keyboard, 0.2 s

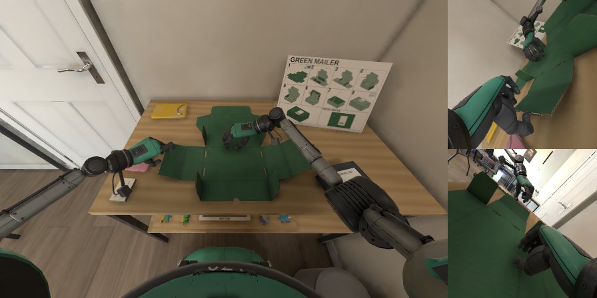R 34 496 418, -33 94 2, -95 -33 -1, 19, tips 15 30 123, 21 65 126, 4 65 125, -12 65 122, -28 67 109. L -227 470 352, 20 86 47, -75 44 -49, 30, tips 18 -16 107, 16 -78 108, 6 -44 74, -10 -40 66, -21 -39 60. Base. Head 1 45. Camera 519, 0 77 63, 100 0 0

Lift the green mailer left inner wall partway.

R> z16 L> a8 f11 thumb -1 -1 1
